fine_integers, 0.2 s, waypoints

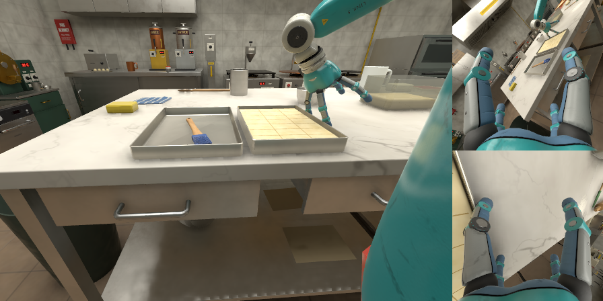R 252 -645 61, -44 -44 -79, -89 11 44, 126, tips 0 -73 123, 73 0 123, 0 73 123, -74 0 122. L 402 127 227, 13 -99 -7, -99 -13 -2, 126, tips 0 73 123, 73 0 123, 0 -73 123, -73 0 123. Camera 137 -69 185, 59 -67 -45, -75 -66 0
25245,-64500,6078,17515,-17498,-1,12610,0,-7324,12273,7292,0,12312,0,7287,12305,-7394,0,12212,40198,12704,22690,13546,-12052,12820,12610,0,7274,12311,7281,0,12307,0,-7281,12307,-7282,0,12307

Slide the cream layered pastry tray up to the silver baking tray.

26353,-63433,5860,17521,-17511,-41,12610,0,-7464,12236,7235,0,12300,0,7315,12303,-7846,0,11990,40200,12697,22692,13542,-12054,12820,12610,0,7274,12311,7282,0,12307,0,-7281,12307,-7281,0,12307
